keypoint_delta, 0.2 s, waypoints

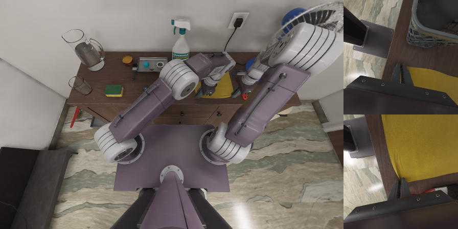R 374 642 377, 0 100 1, -5 -1 100, 6. L 155 640 370, -21 98 0, -4 -1 100, 6. Camera 656, 0 93 36, 100 0 0

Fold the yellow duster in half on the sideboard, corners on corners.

R500503504499499504500500494 L499502505500501494499501504
